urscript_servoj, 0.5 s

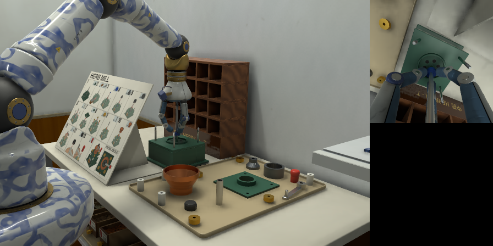R joints -25 45 -7 72 5 63 -69, 589 205 933, 0 -1 -100, 5 100 -1, 21, tips 0 -18 147, 16 9 147, -16 10 146. Torso joints 526. Base. Camera -52 -717 1219, 57 79 -23, 81 -59 1
servoj([-0.4441, 0.7836, -0.1208, 1.2621, 0.0865, 1.1029, -1.2062])
rq_move(218)
set_thumb([0.000, -0.018, 0.147])
set_index([0.016, 0.009, 0.147])
set_middle([-0.016, 0.010, 0.146])
set_torso([0.526])
set_base([0.000, 0.000, 0.0000])

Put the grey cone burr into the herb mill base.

servoj([-0.3615, 0.7320, -0.1668, 1.2573, 0.1015, 1.1231, -1.3195])
rq_move(198)
set_thumb([0.000, -0.024, 0.146])
set_index([0.021, 0.012, 0.147])
set_middle([-0.020, 0.011, 0.146])
set_base([0.000, 0.000, 0.0001])
